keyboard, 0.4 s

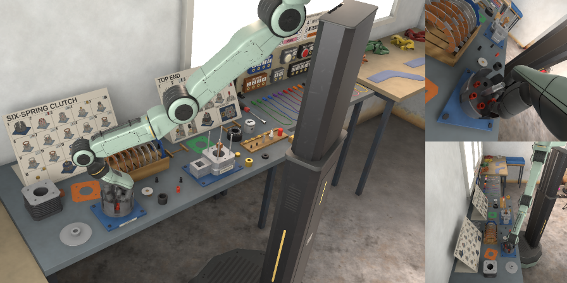R -251 1107 1155, -6 99 -14, 91 11 39, 0, tips 21 43 148, 22 71 150, 8 53 75, -13 51 67. Base. Camera 1178, 4 58 82, 100 -8 0

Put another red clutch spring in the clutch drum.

> r7 s1
